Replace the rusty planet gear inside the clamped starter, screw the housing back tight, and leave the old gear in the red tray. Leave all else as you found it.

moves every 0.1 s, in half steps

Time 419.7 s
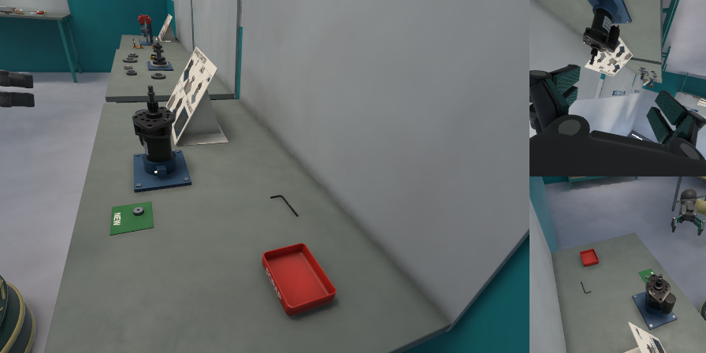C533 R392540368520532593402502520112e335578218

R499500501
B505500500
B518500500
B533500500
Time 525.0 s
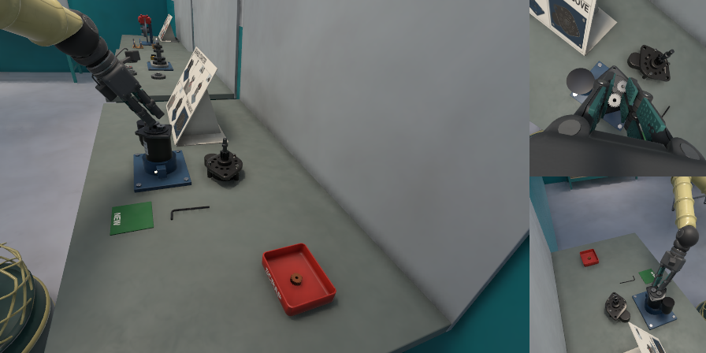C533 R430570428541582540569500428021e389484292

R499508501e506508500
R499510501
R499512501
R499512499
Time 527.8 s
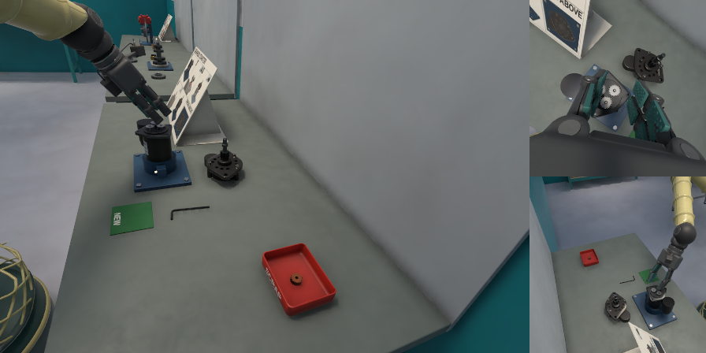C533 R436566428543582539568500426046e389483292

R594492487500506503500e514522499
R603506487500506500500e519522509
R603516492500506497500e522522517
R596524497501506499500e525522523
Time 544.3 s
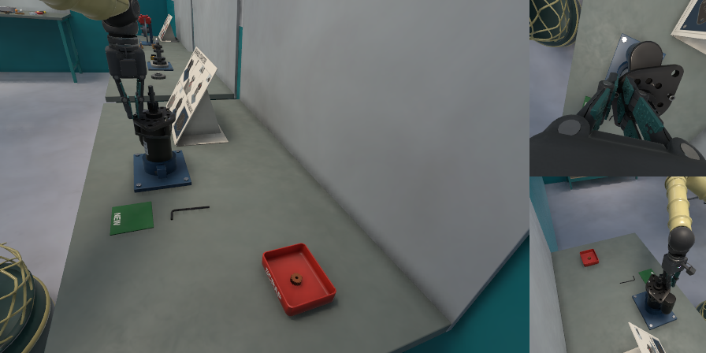C533 R420567427500600500589500545011e399488311

R492500525
R486498519
R489498501e500502494
R496500483e500508479
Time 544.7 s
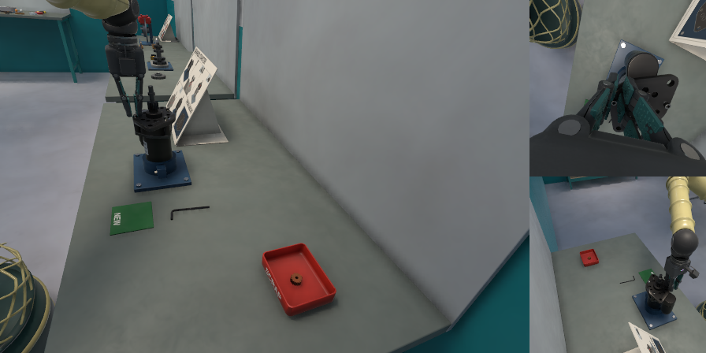C533 R418567431500600500589500545012e399487313

R507500474e499508477
R513502479e499508483
R510502498e503504503
R503500518e504498520
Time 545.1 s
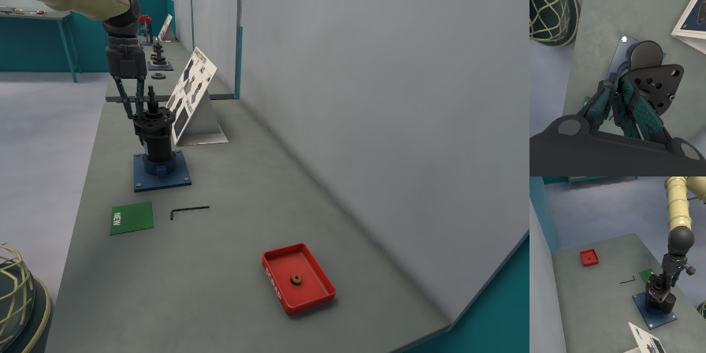C533 R420567427500600500589500545011e399488311

R492500525e503494524
R484500521e501494514
R489498501
R496498483
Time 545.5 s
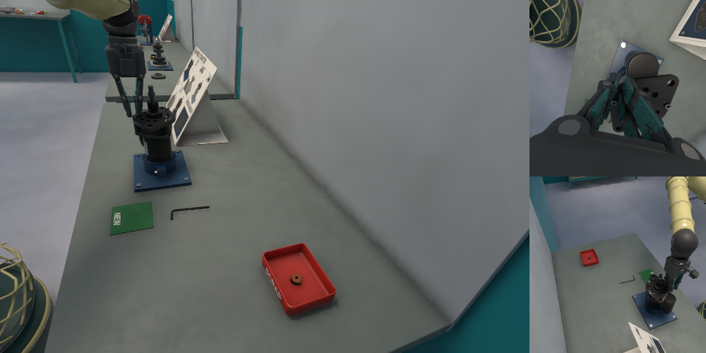C533 R418567430500600500589500545012e399487313

R506498476
R512498481
R510500498
R503500518
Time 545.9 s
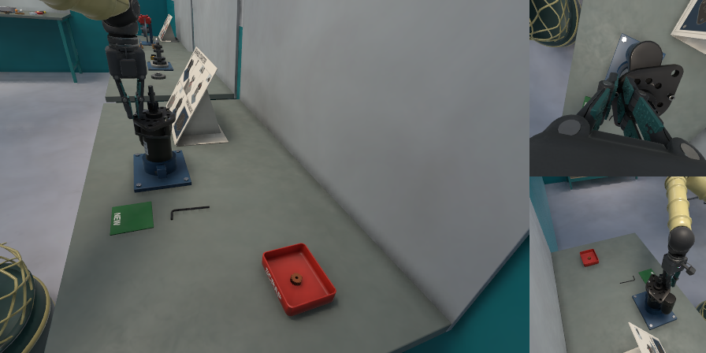C533 R420567427500600500589500545011e399488311

R492500525
R486502519
R489500501
R495498482e499508480
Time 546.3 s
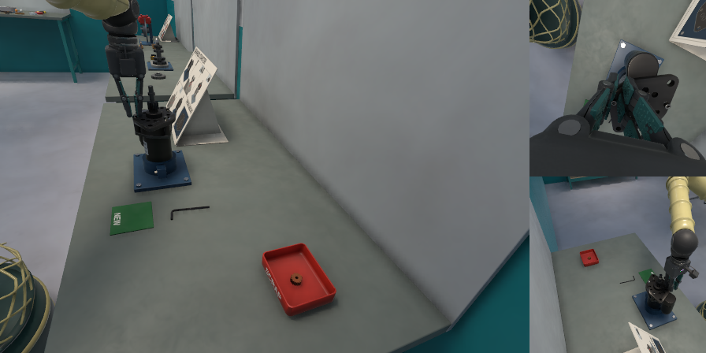C533 R418567431500600500589500545012e399487313

R506498476
R513498479
R510498498
R503498518
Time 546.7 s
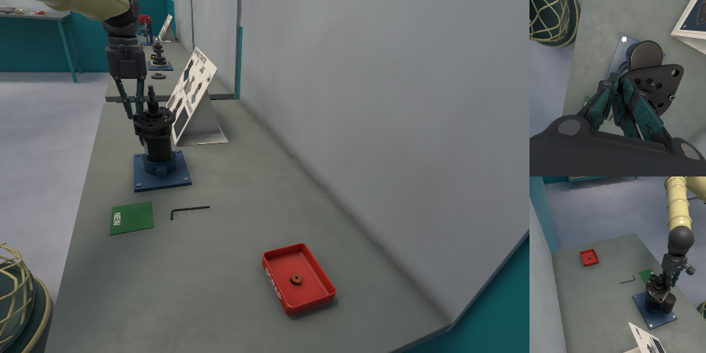C533 R420567427500600501589500545012e399488311

R488500529
R482500529
R486494519
R492490509
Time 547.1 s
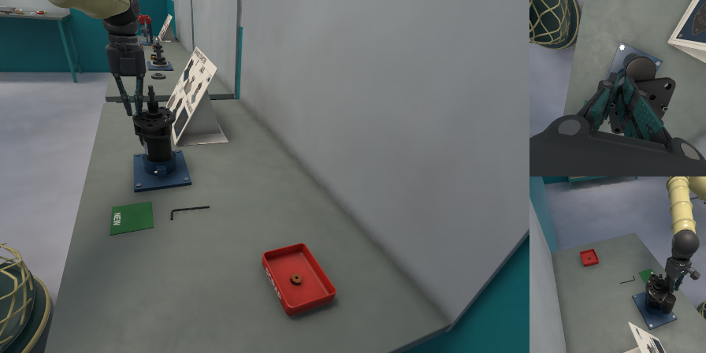C533 R417567433500600500589500545011e399486316

R497492503
hold
hold
hold
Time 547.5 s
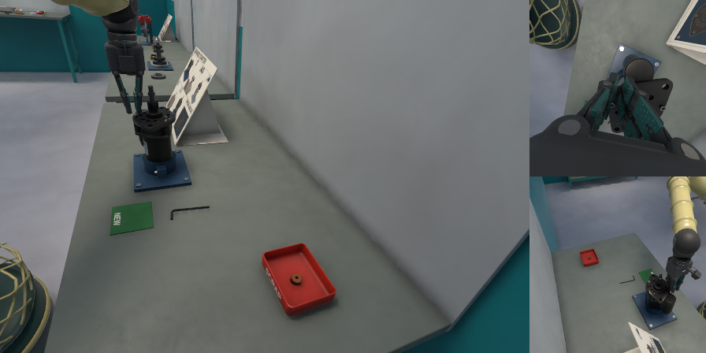C533 R417566433500600500589500545011e399486316

R498486514500490500500
R503474532500476500500e507502525
R523480550500460500500e517514544
R546494557500446500500e523522555
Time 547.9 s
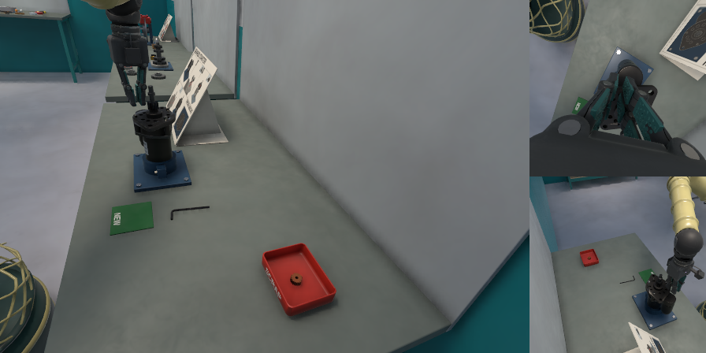C533 R419562439500600500580500560011e400487321

R559504545500444500500e524528545
R557506524500452500500e520530526
R537514506500472500500
R515520498501488499500
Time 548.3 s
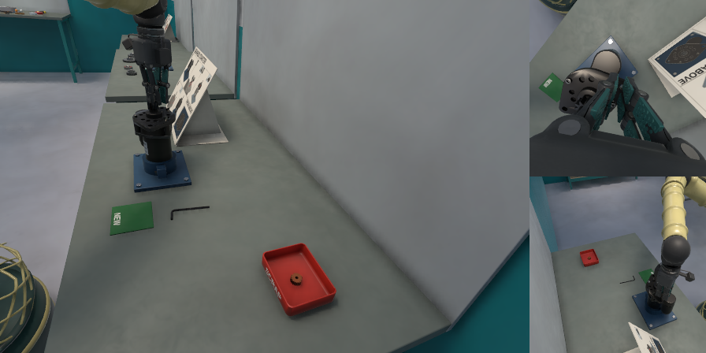C533 R430563445500600499557501582011e405493329

R501516499
hold
hold
hold
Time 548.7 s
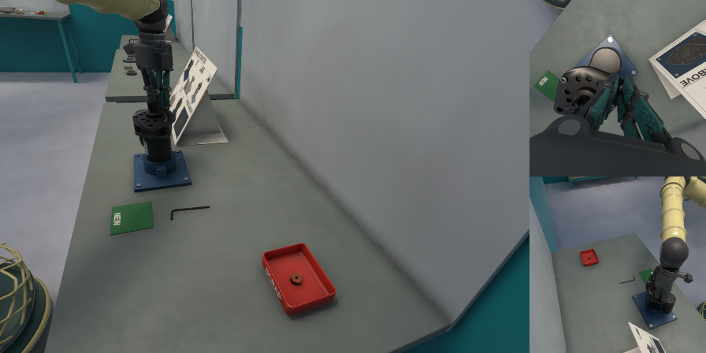C533 R430566445500600500554500584011e405493328

R500500500
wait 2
R507504495
R514508491
R513506485
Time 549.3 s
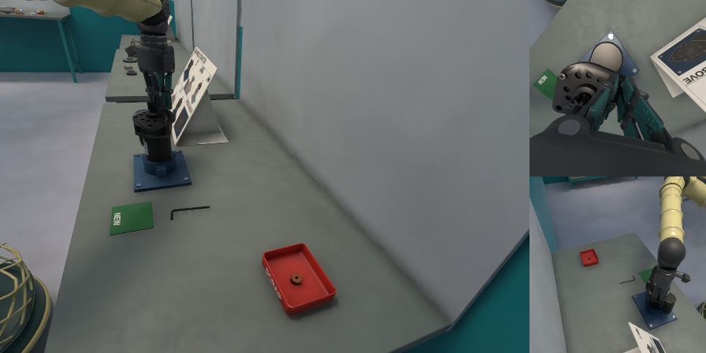C533 R433567444500600500555500584011e405494327

R510500482
R517498481
R527500476
R534500471
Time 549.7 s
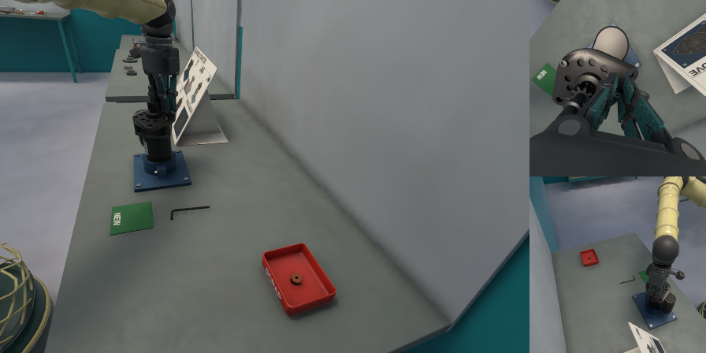C533 R437567440500600500554499584012e405495324

R532498473e503512484
R530498481
R523498489
R507498504
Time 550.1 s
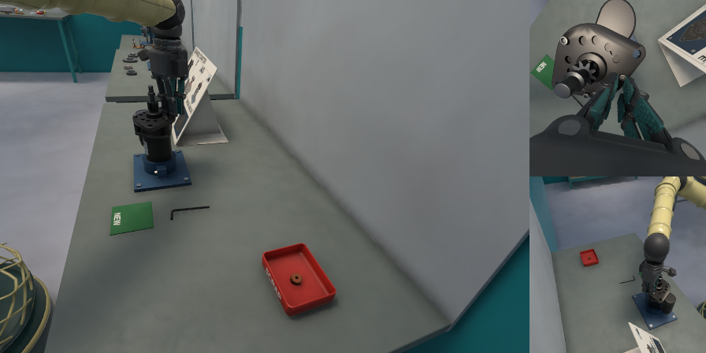C533 R443567437500600500555500584011e406497323

R494498516
R480500522
R469500526
R465498530
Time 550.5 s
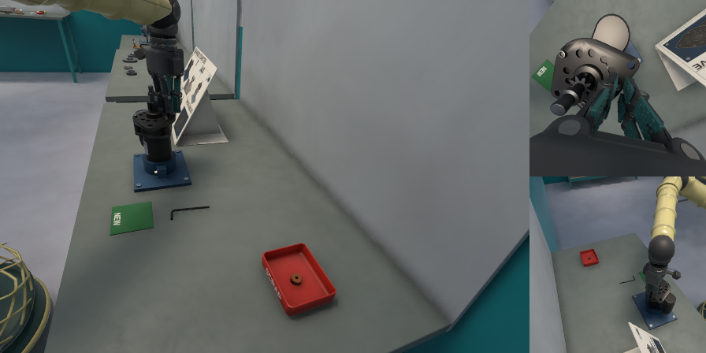C533 R438567441500600500554500584012e406495325

R465498530
R467500522501500501500e501498508
R475498513e503502500
R491500498
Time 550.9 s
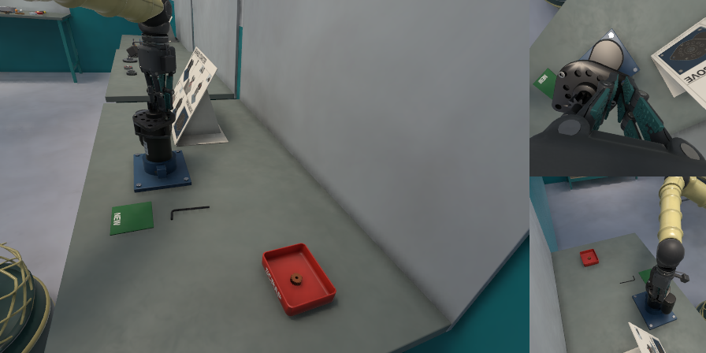C533 R433567444500600500555500584011e405494328

R505500486
R517500478
R528500474
R532500473
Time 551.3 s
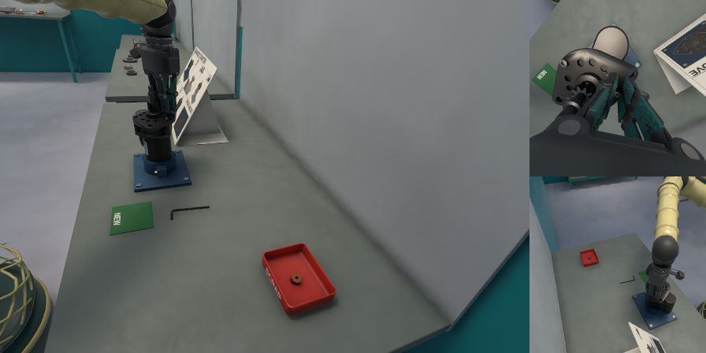C533 R437567440500600500554500584012e406495325

R534500471
R530500481e504512490
R523500489
R509500502
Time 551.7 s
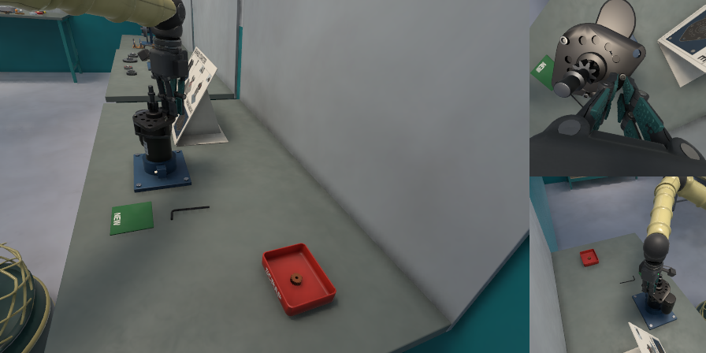C533 R443567437500600501555499584012e406497322

R493498517
R479498524
R469498526
R466500529
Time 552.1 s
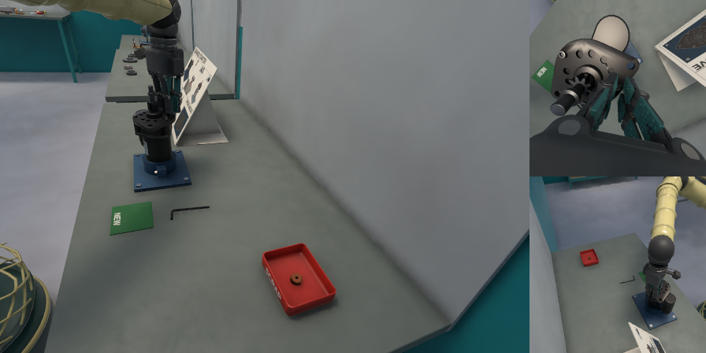C533 R438567441500600500554500584012e406495325

R466500529
R467500522e501498508
R475498513
R493498496
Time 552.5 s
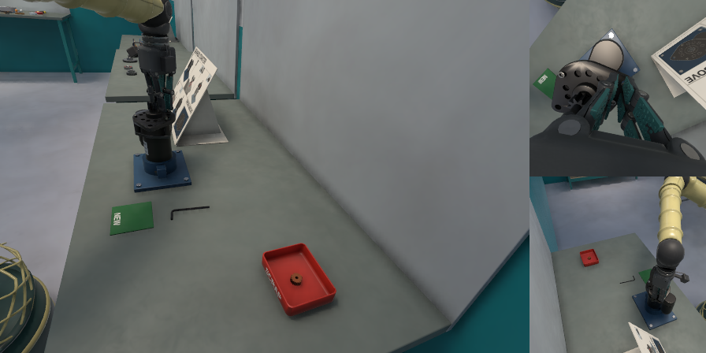C533 R433567444500600500555500584011e406494328

R506500481
R517500483
R522500490
R509500505
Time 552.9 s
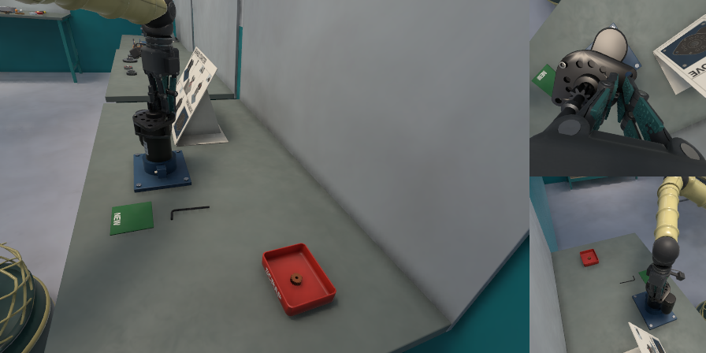C533 R436567441500600500554500584011e406495326

R493500517
R481498518
R477498511e500500503
R489498498
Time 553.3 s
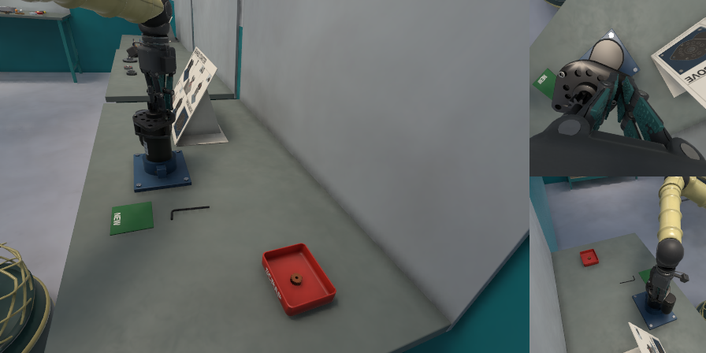C533 R433567444500600500555500584011e405494327

R505500483
R517498483
R522498490
R510500504
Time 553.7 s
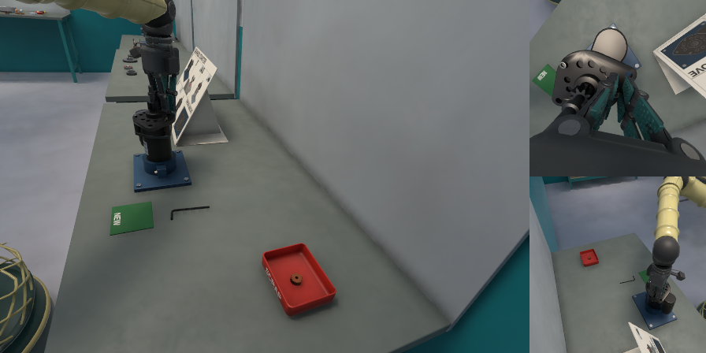C533 R436567441500600500554500584011e406495326

R494502519
R481500518
R477500511
R487500497
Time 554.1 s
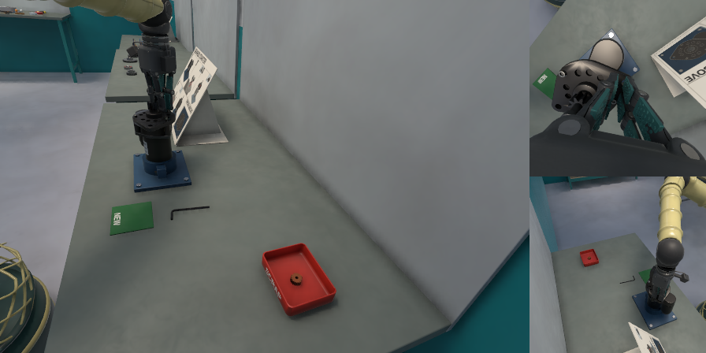C533 R433567444500600500554500584011e405494327

R505502483e502508483
R519500482e505512486
R522502490
R510500504
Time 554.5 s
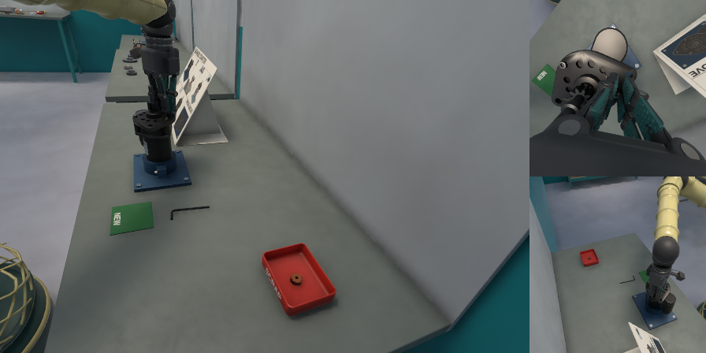C533 R436567441500600500554500584011e406495325

R494498519
R480498520
R477498511
R487498497
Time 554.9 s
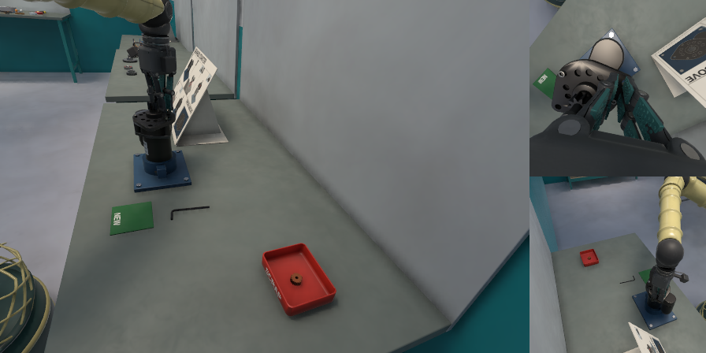C533 R433567444500600500555500584011e405494327

R503498484
R517500483
R522500490
R512500505
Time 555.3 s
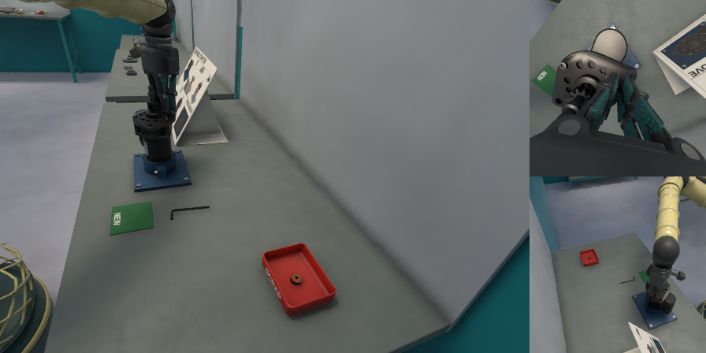C533 R436567442500600500554500584011e405494326

R494500519e502504515
R477500520e501500511
R468498517e499496507
R475492513
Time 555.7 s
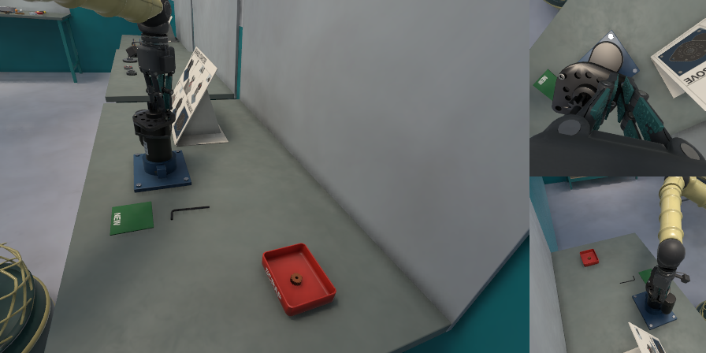C533 R431567445500600500555500584011e405494328

R486490506
hold
R500498500
hold
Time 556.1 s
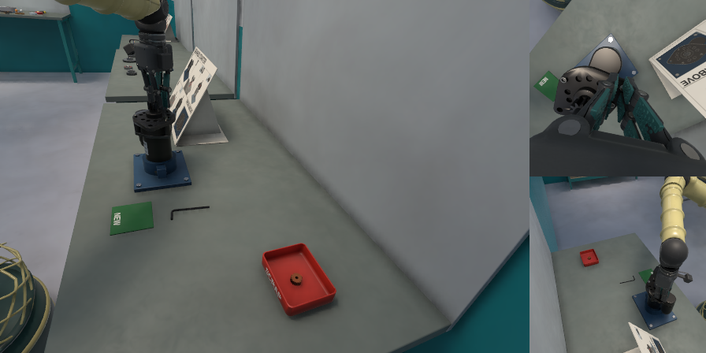C533 R431566445500600500554500584011e405493328

hold
hold
R506484502500510500500
R512470505500522500500
R519472503499542499500
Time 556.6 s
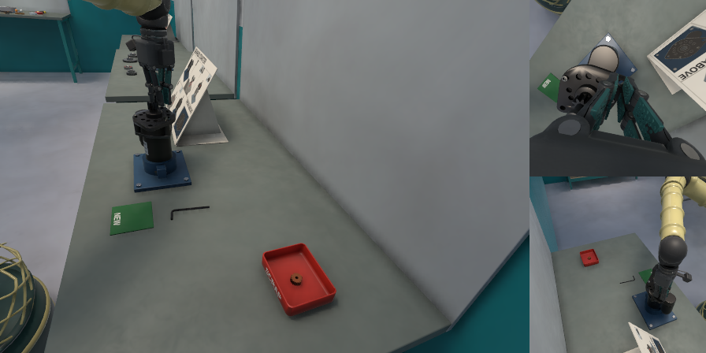C533 R432564445500600500559500581011e404492329

R528484498499560499500e492484509
R535492494500566500500e493488505
R535496488500568500500e492488501
R530496481499568499500e490484496
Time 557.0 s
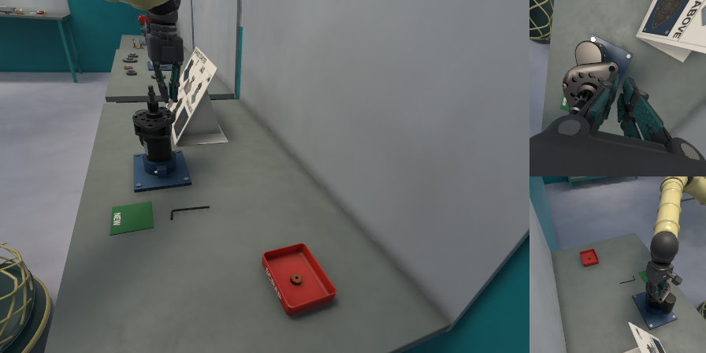C533 R439561444499600500591501542011e402488330

R527496479500568497500e490484494
R525500474500568497500e489484488
R521504470499568499500e488484487
R515502468499568499500e488482484
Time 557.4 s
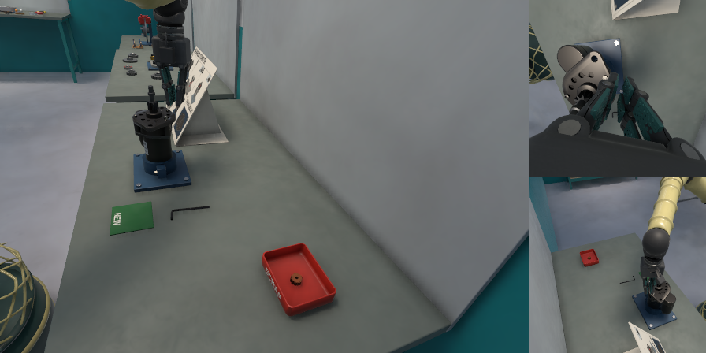C533 R445561438500600500600500491011e400485328

R508504467499568499500e486482482
R502510470500560500500e486484482
R500514476500546500500e489488485
R498520487500526500500e497496492
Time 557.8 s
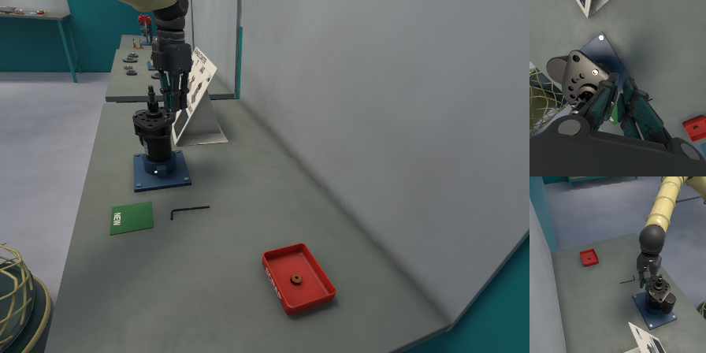C533 R446562433500600501588500452011e397482324

R496520496500510500500e504504498
R499514499
R500504500
hold
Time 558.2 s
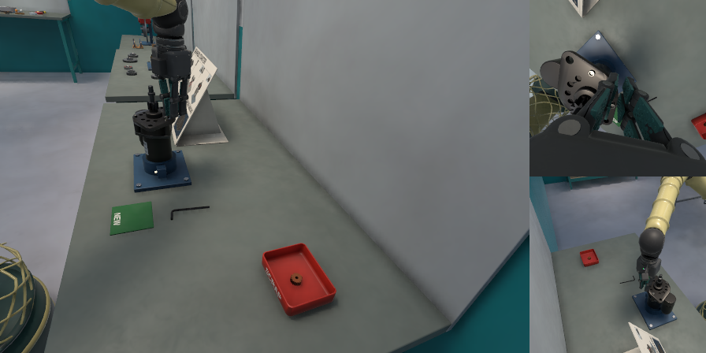C533 R446566431500600501584500445011e398482323

hold
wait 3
R494504495
R488508489
R484504488
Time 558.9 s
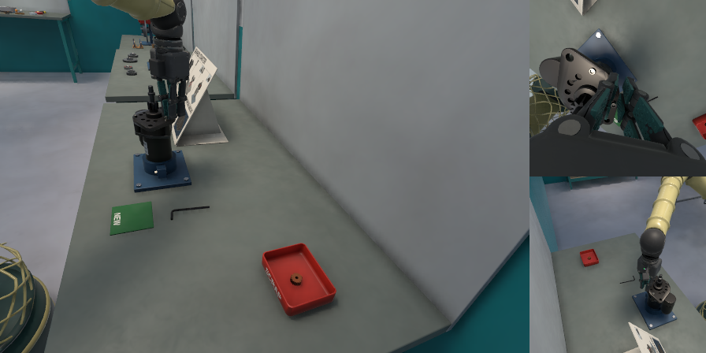C533 R445567430500600501584500445011e398482322

R481500488
R475500480
R472500475
R470498471499500501500e491500465
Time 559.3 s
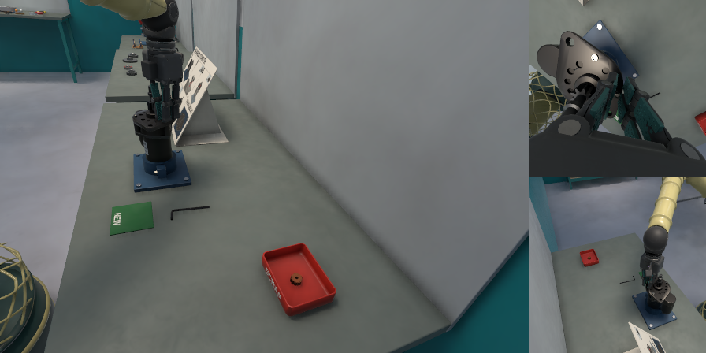C533 R441567425501600500584500445013e396481317

R470498471e492502464
R477498472
R485496478
R500496494
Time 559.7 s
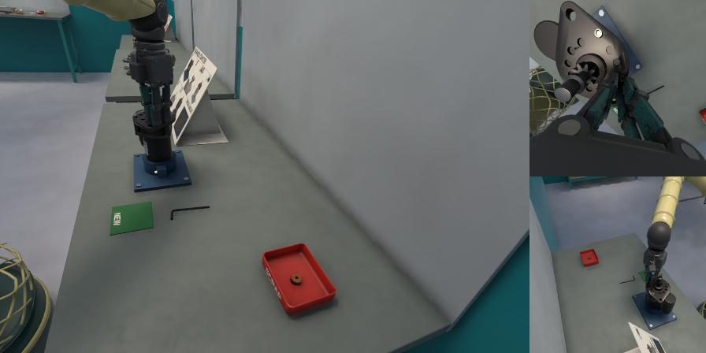C533 R438567420501600500584500445012e394481311

R512498508
R520498520
R523500528
R526500534
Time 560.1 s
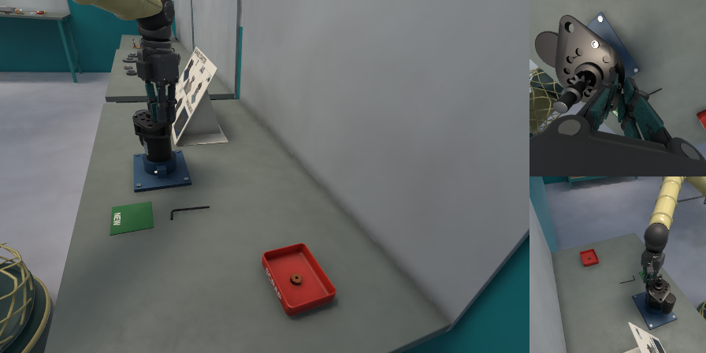C533 R441567423499600500584500446012e396481315

R523502534e512506535
R516500530e509506526
R507502522
R493500507
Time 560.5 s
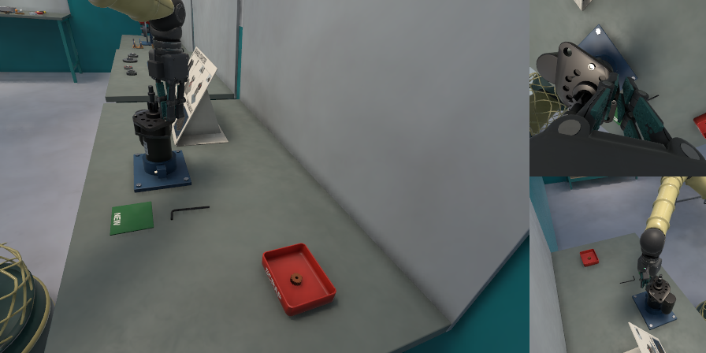C533 R444567429499600500584500445011e398482322

R483496495
R476498482
R472498475
R468498469
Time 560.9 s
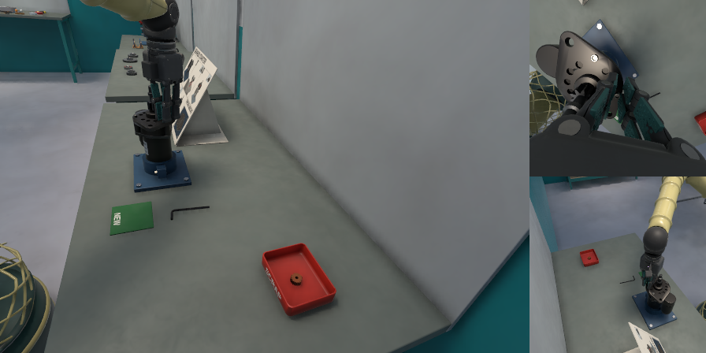C533 R441567426500600500584500446013e396481318

R468498469e490502459
R478498470
R485496478
R497496492
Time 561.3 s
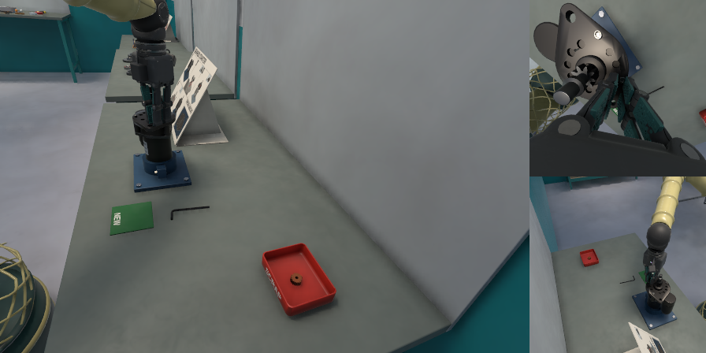C533 R438567420500600500584500445012e394481311

R510498506
R518500519
R523500528
R525500533
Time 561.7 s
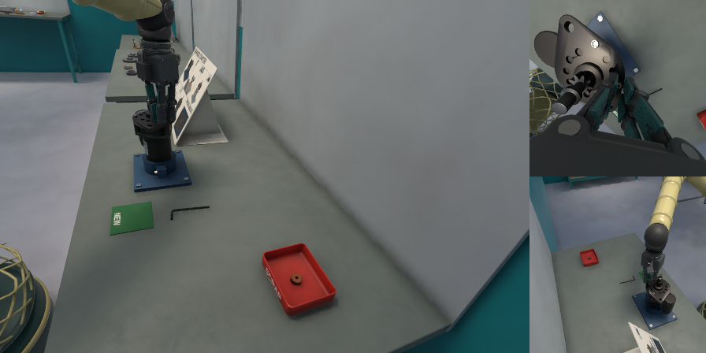C533 R441567423500600500584500446012e395482315

R523500534e514506536
R516504530
R506504521
R492500506
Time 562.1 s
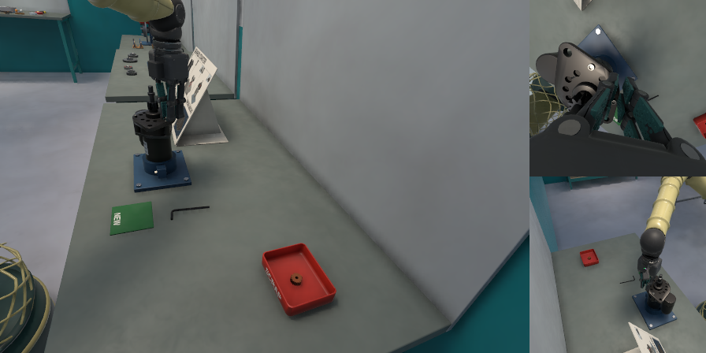C533 R444567429499600500584500445011e397482322

R481498494
R482498484
R488498481
R501498493
